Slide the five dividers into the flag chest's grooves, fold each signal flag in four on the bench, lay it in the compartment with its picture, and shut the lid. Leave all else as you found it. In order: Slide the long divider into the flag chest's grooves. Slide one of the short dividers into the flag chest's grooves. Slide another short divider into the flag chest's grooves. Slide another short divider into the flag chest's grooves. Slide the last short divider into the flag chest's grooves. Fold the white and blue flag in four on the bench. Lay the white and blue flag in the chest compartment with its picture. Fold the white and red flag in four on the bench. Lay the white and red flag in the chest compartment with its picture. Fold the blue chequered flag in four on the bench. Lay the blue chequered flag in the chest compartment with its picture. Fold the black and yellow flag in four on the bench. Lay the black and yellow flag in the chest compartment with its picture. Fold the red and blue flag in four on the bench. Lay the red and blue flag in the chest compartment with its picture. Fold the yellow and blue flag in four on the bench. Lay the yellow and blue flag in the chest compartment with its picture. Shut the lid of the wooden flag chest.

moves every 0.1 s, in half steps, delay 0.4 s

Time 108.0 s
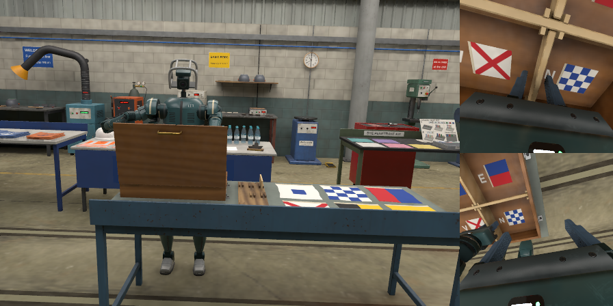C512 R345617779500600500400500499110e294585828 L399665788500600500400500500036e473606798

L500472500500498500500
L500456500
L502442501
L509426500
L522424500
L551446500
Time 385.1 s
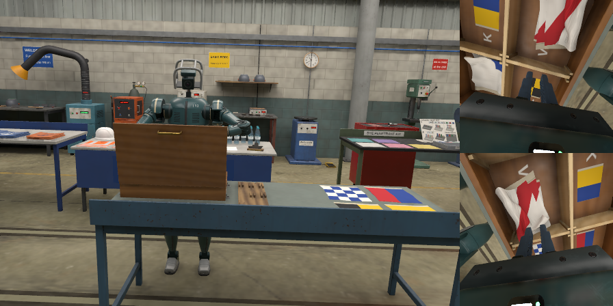C512 R410645787502599489501489401017e336603806 L450645788498599489499511599017e525577798

hold
hold
R507508504503500499500
R514514507
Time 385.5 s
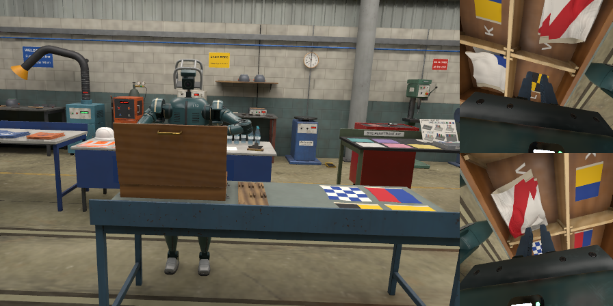C512 R410644785500600492501492400017e338602804 L453645786500600491500509600017e526575798

R521522512504500500500
R524530514507500499500
R530540517510500498500
R531550515509500500500
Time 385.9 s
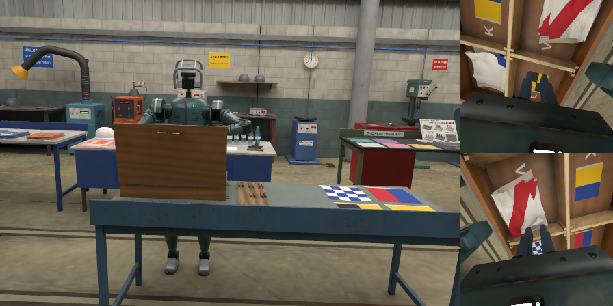C512 R411646786500600493501493400017e339603804 L453644786500600491500509600017e526575798

R523558511506500501500
R513560506
R505554503
R504546502
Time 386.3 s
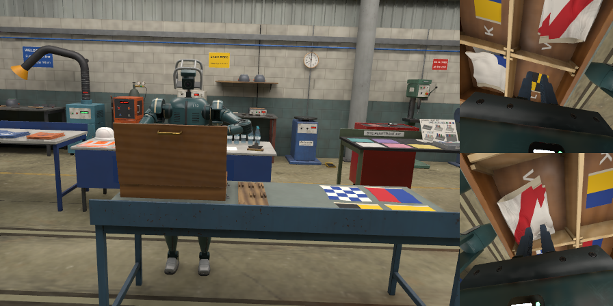C512 R416652789500600497501497400017e343606805 L453644786500600491500509600017e526575798

R502536501
R500524500
R500512500
hold
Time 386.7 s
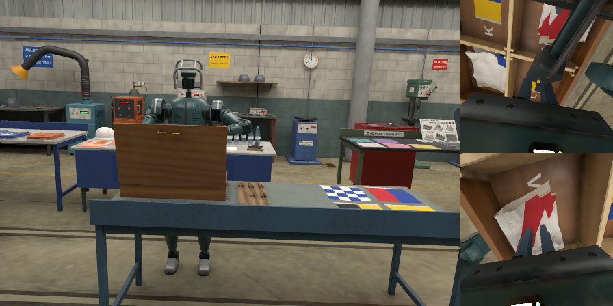C512 R419665790500600500501500400017e347611808 L453644786500600491500509600017e526575798

hold
hold
hold
R500502500
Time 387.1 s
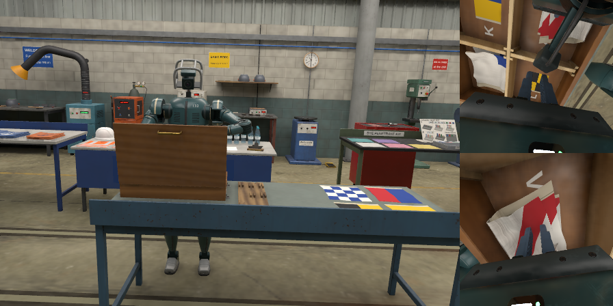C512 R419670790500600500501500400017e347612809 L453644786500600491500509600017e526575798

hold
R500502500
hold
R500502500
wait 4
R502502496
R505502489
R510502485
R511502483
R509502482
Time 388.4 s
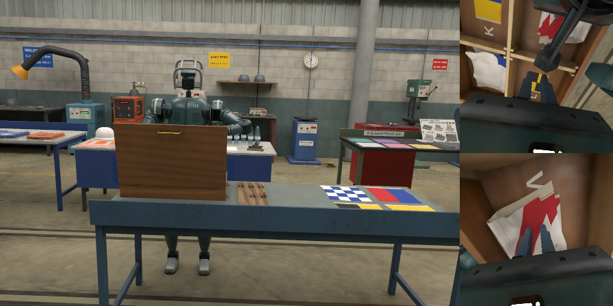C512 R420670790500600500501500400017e347612809 L453645786500600491500509600017e526575798

R509502482
R507502486
hold
hold
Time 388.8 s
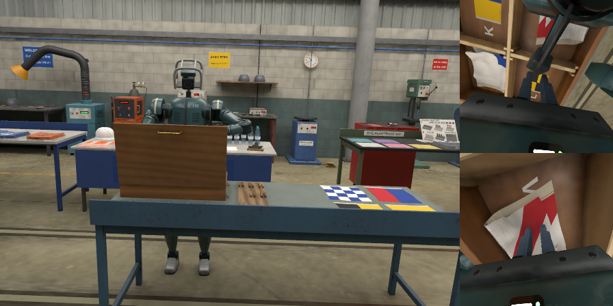C512 R421670787500600500501500400017e350612807 L453644786500600491500509600017e526575798

hold
R500490500
R500478500 L499500497502500501500
R501464498 L498498495
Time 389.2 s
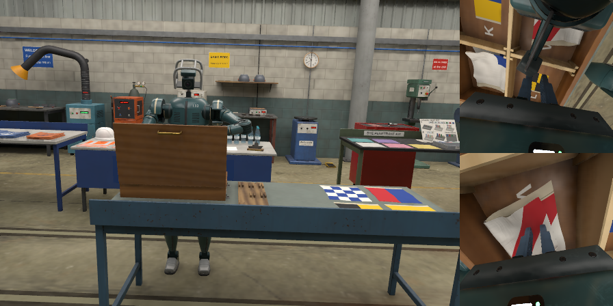C512 R422670785500600500501500400017e351611807 L453644786500600491500509600017e526575798

R498452499 L497494492503500499500
R496438498 L497492492504500500500
R492430498 L497494492504500500500
R478430494 L497494492504498500500
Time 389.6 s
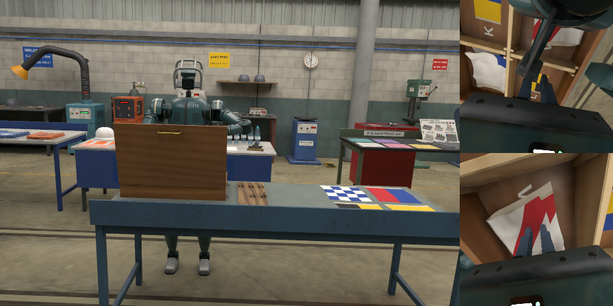C512 R423667785500600500501500400017e350611806 L453644785500600492500508600017e526575798

R462438491500500500500 L495492491504498500500
R445454489 L495492491504500500500
R437464487 L495494491504500500500
R442476487 L495494491504500500500
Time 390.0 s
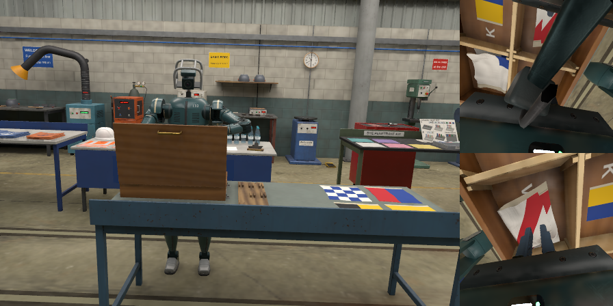C512 R421653785500600500501500400017e349607803 L452643784500600495500505600017e525574798

R450482489500500500500 L496494494
R462486491 L498496495503500499500
R474490494
R486496497
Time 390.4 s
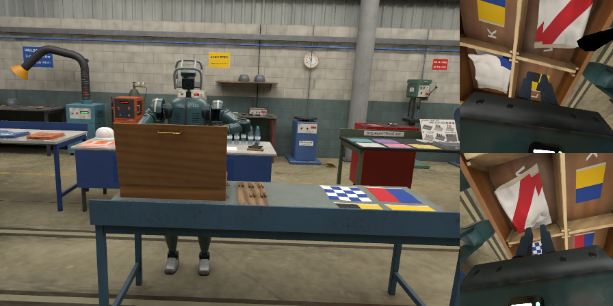C512 R409643782500600500501500400017e340602803 L451641782500600498499502600017e524574797

hold
hold
hold
hold
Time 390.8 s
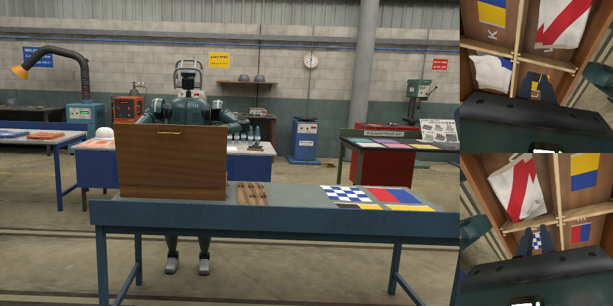C512 R402640780501600500501500400017e332599805 L451641781500600500499500600017e523573796

hold
B500501500
B500503500
B500504500
B500506500
B500507500
B500509500
B500510500
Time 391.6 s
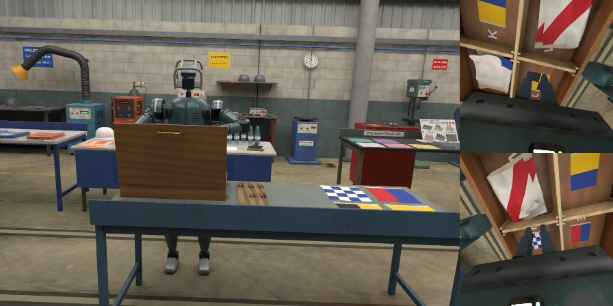C512 R403640780501600500501500400017e333599806 L452641781500600500499500600017e524573796

B500511500
B500512500
B500514500
B500515500
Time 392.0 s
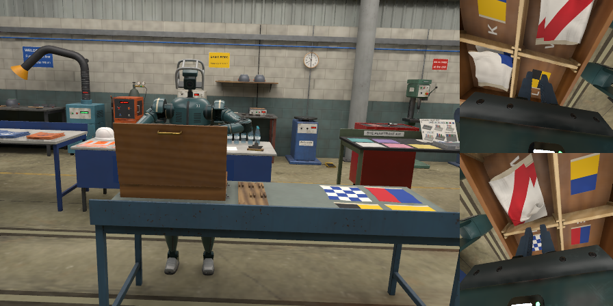C512 R406640780501600500501500400017e337599806 L455641781500600500499500600017e528573796

B500516501
B500518501
B500519500
B500520500
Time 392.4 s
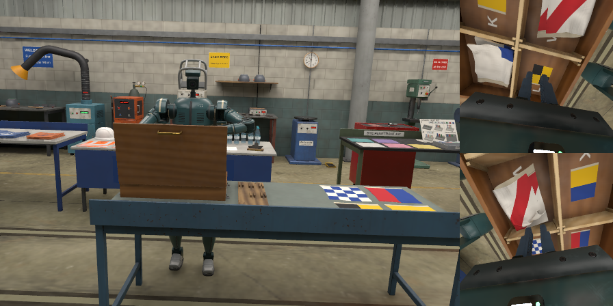C512 R411640780501600500501500400017e341599806 L460641781500600500499500600017e532573796

B500522500
B500523500
B500524500
B499525500
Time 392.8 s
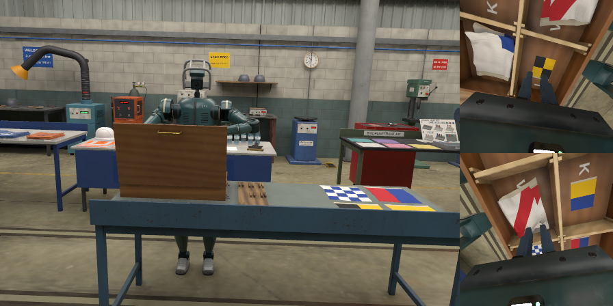C512 R419640780501600500501500400017e349599805 L467641781500600500499500600017e540573796

B499526500
B500527501
B500529501
R501500498 L501500498 B500530500
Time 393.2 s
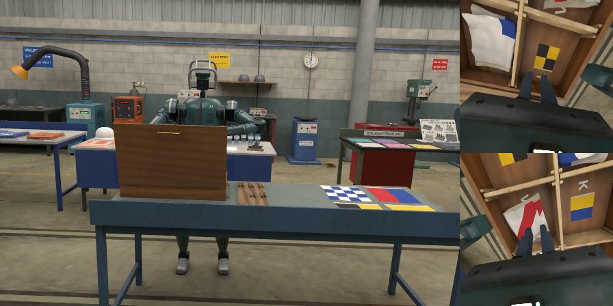C512 R429640780500600500501500400017e359599805 L477641781500600500499500600017e550573796

B500530500
B500531500
B500532500
B500533500
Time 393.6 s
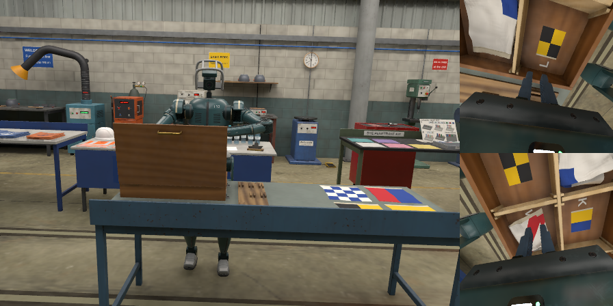C512 R441641780501600500501500400017e371599805 L489641781500600500499500600017e562573796

B500534501
B500535501
B500535500
B500536500
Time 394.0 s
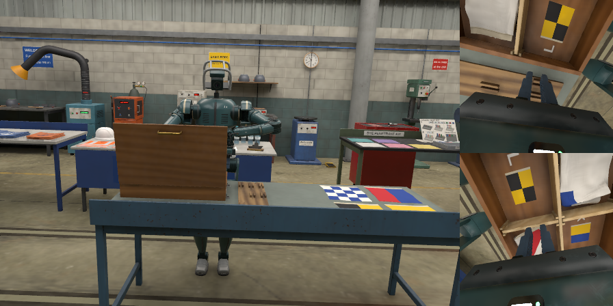C512 R456640780500600500501500400017e388599805 L505641781500600500499500600017e579573796

B499537500
B499538501
B500538501
B500538500
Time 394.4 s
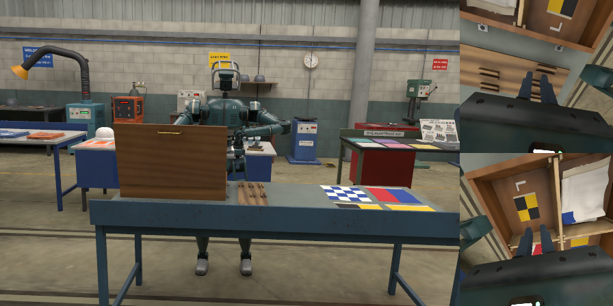C512 R471640780501600500501500400017e403599805 L520641781500600500498500600017e594573796

B500538500
B500539500
B500540501
B500541501
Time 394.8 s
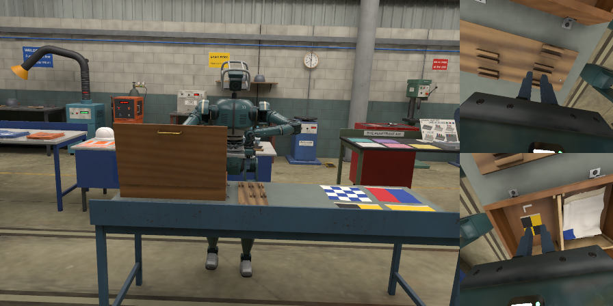C512 R486640780500600500501500400017e416599805 L535641781500600500498500600017e607573797

B500541500
B500541500
B500541500
B500540501
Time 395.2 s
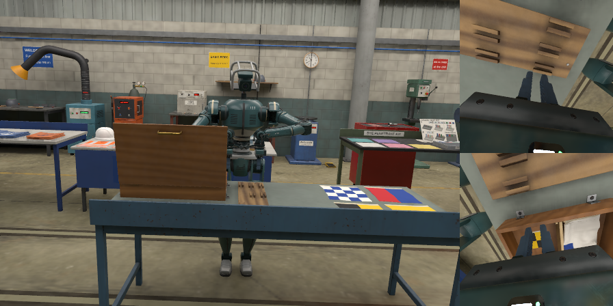C512 R506640780501600500501500400017e438599805 L554641781500600500498500600017e629573797

B499541500
B499542500
B500542500
B500542501
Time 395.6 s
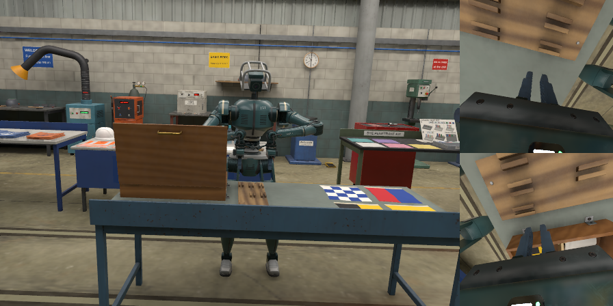C512 R523640780500600500501500400017e455599805 L572641781500600500498500600017e647573797

B500541501
B500540501
B500541500
B500541500
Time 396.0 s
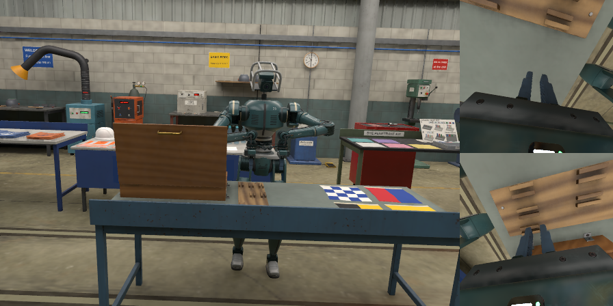C512 R542640780501600500501500400017e474599805 L591641781500600500498500600017e665573797

B500540500
B500540500
B499540500
B499539501
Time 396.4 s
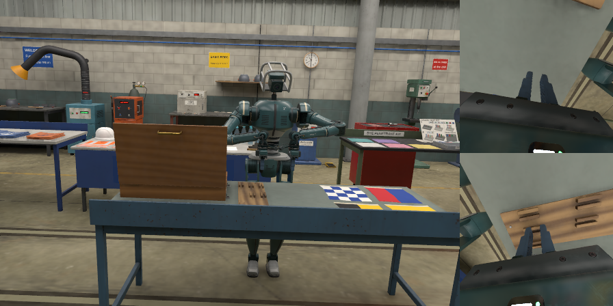C512 R557640780501600500502500400017e487599805 L606641781500600500498500600017e678573797

B500539501
B500539500
B500538500
B500537501
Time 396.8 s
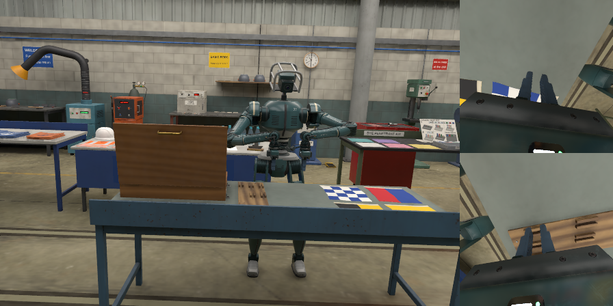C512 R575640781501600500502500400017e505599805 L624641781500600500498500600017e696573798

B500536501
B500535500
B500535500
B500534500
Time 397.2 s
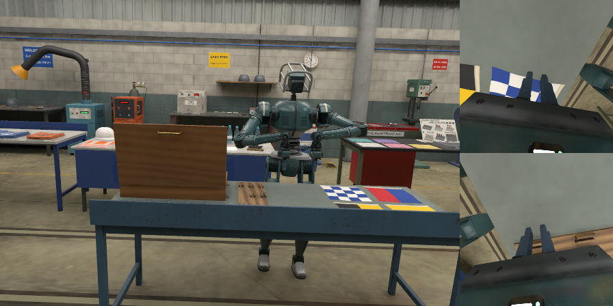C512 R592640781500600500502500400017e522599805 L641641782500600500498500600017e713573798

B500534500
B500532500
B499531501
B499531501
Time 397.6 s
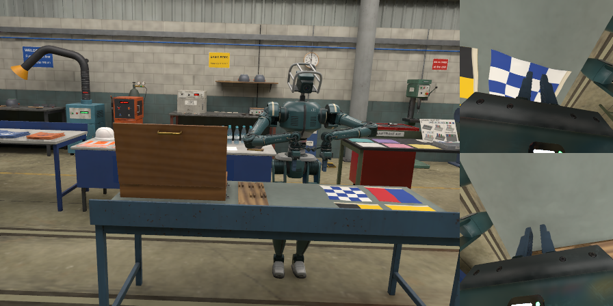C512 R608640781500600500502500400017e537599805 L657641782500600500497500600017e728573798

B500529500
B500529500
B500527500
B500526500
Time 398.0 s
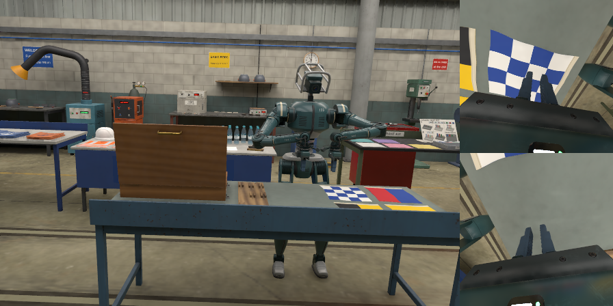C512 R622640781501600500502500400017e552599805 L671641782500600500497500600017e743573798

B500525500
B500525501
B500524501
B500522500
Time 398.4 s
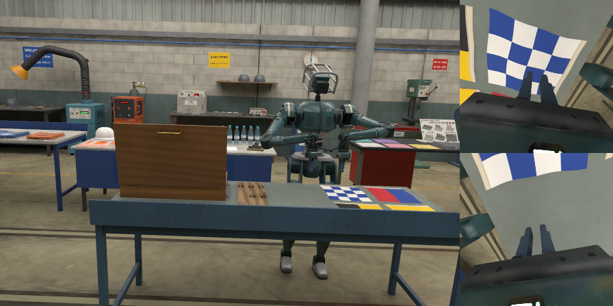C512 R636640781500600500502500400017e567599805 L685641782500600500497500600017e758573799

B500520500
B500519500
B500518500
B500517500
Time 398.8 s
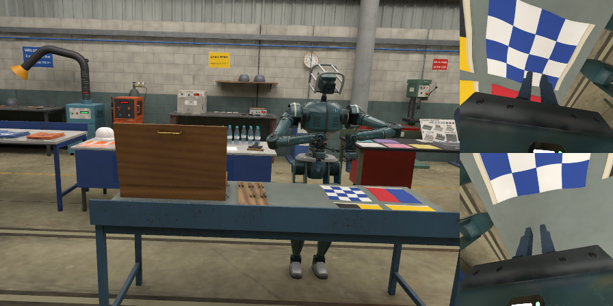C512 R646640781500600500502500400017e575599805 L695641782500600500497500600017e766573799

B500515500
B500514500
B500513500
B500512500
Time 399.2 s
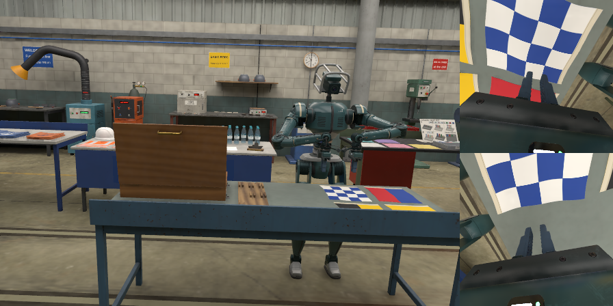C512 R654640781500600500502500400017e584599805 L703641782500600500497500600017e775573799

B500510500
B500508500
B500507500
B500506500
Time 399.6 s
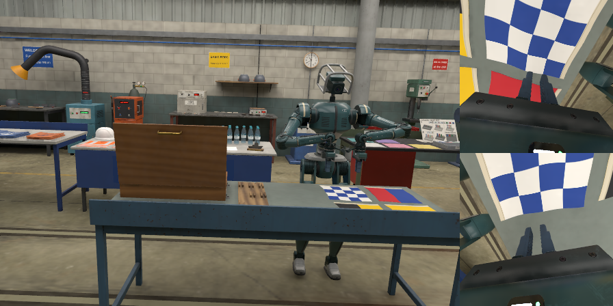C512 R660640781500600500502500400017e590599805 L709641783500600500497500600017e781573799

B500505501
hold
B500501500
hold
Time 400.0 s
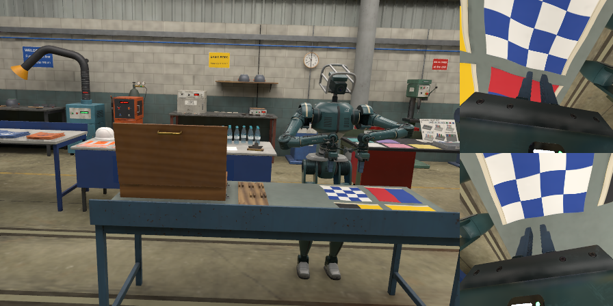C512 R664640781500600500502500400017e594599805 L713641783500600500497500600017e786573799

hold
hold
R501508498500500500540 L501508498500500500540
R499518497500500500540 L500518496500500500540
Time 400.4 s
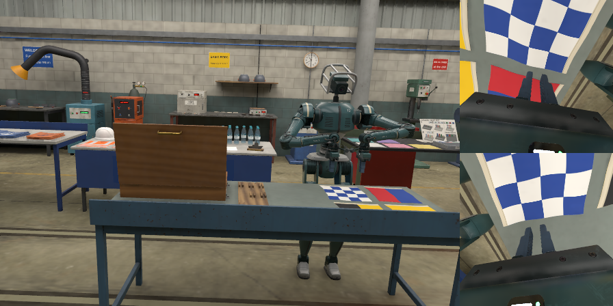C512 R666640781500600500502500400017e595599805 L715641783500600500497500600017e786573799

R502528496500500500540 L501528494500502500540
R503536495500502500540 L499538493500502500540
R501548494 L500548491500502500535
R501556494500502500500 L499556488
R500558491 L500558487500502500500
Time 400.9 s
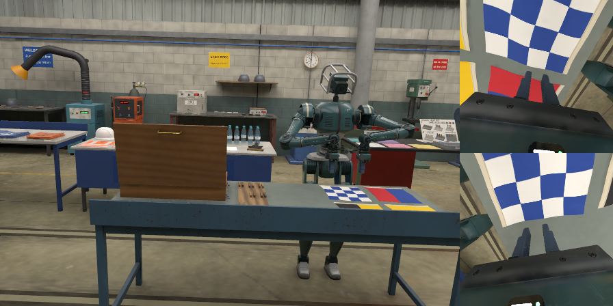C512 R666642781500600500502500400030e595599806 L715643782500600500497500600026e786574799

R502560492500502500500 L500560487
R503560490 L500558487499502502500
R500558491500502500500 L501558489
R500550491 L501550489500502500500
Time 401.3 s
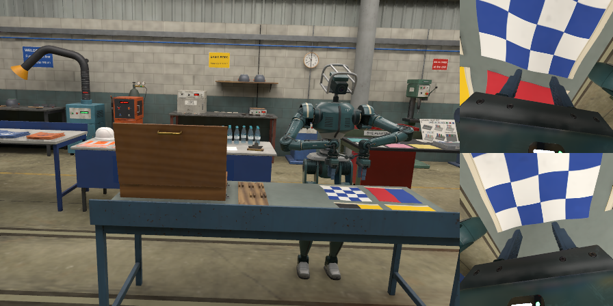C512 R666654780500600500501500400070e597604808 L715654780500600500499500600066e784581800

R501540494500502500500 L500540491
R502530496 L499530493e490508497
R501522498 L500522496
R501510498 L501510498500502500500
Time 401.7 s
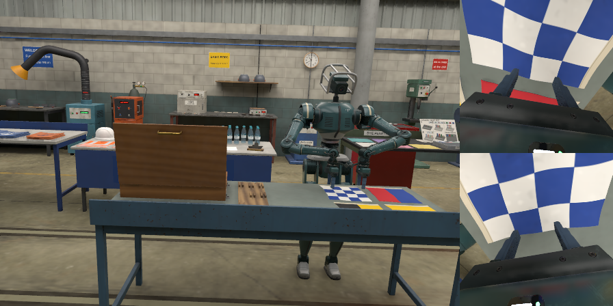C512 R666667777500600500500500400070e599607810 L715667777500600500500500600070e781587800

hold
R500500500
L500500500
hold
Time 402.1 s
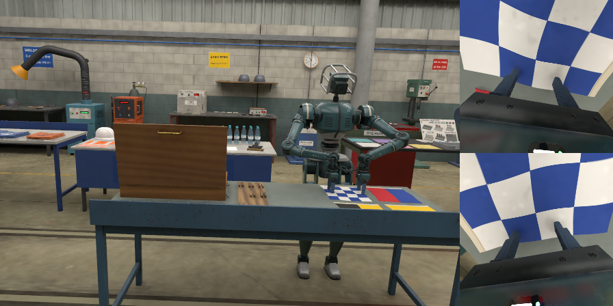C512 R666673777500600500499500400070e600609811 L715673776500600500501500600070e779588800

R500502500 L500502500
R500504500 L500506500
R500506500 L500508500
R500508500 L500506500
R500508500 L500506500
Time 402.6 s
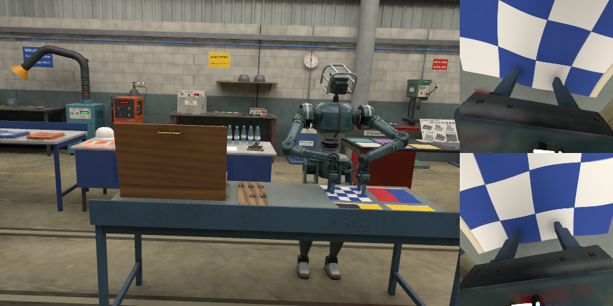C512 R666673776500600500499500400070e600609811 L715673776500600500501500600070e779588800

L500506500
L500508500
R499506502
hold
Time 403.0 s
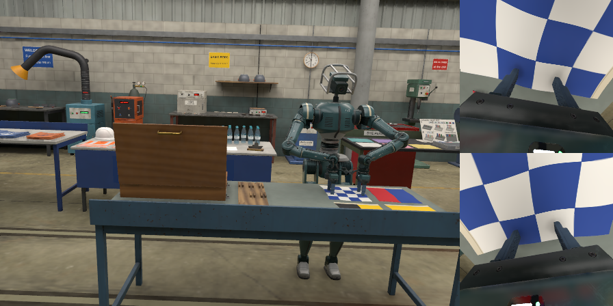C512 R666674776500600500499500400070e600609811 L715674776500600500501500600070e779589800

hold
R500506500503500499490 L500508500497500501490
R500506500503500499490 L500506500497500501490
R499506502502500501490 L501506498500498500490
R499506502502500501490 L502506496500498500490
R499506502503500499490 L501506498498500499490
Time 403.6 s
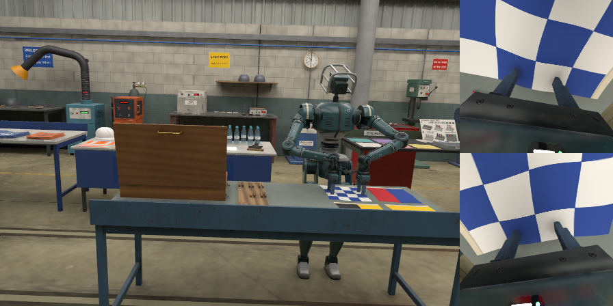C512 R666674776500600499499499400070e600609811 L715675776500600501501499600070e779589800

hold
R499506502500500500497
hold
hold
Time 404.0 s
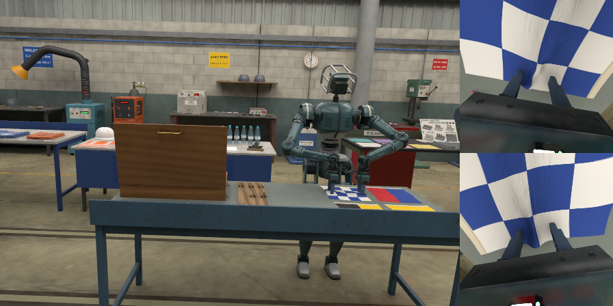C512 R666674776500600500499500400047e600609811 L715675776500600500501500600046e779589800

hold
hold
hold
R499506502502500501490 L503506499499500502490
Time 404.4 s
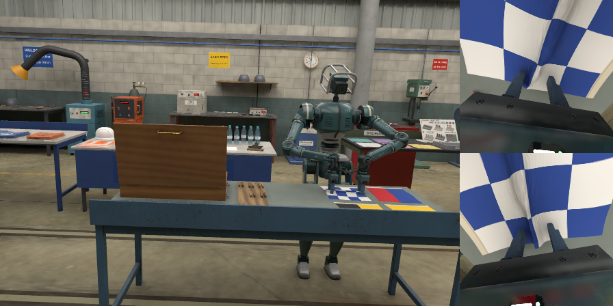C512 R666674776500600499499499400044e600609811 L715675776500600500501500600045e779589800

R499506502502500501490 L503506499499500502490
R499506502502500501490 L501506498500500500490
R499506502501500498490 L501506498500500500490
hold
R499508502502500501497 L503506499498500499497
R499506502502500501490
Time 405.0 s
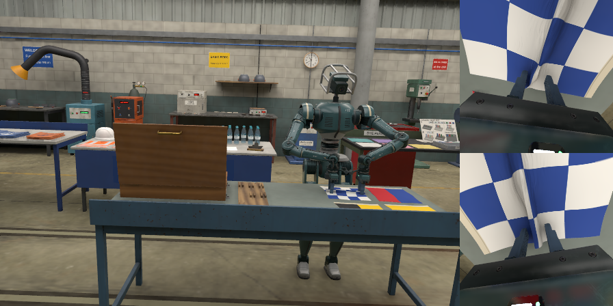C512 R666674776500600500499500400035e600609811 L715675776500600500501500600035e779589800

hold
R497506501500500500509
hold
hold
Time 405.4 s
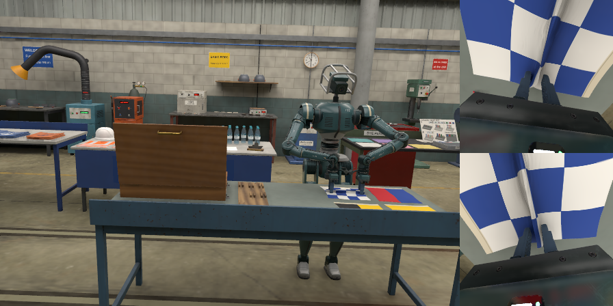C512 R666674776500600500499500400015e600609811 L715675776500600500501500600023e779589800

R500506500
hold
hold
hold
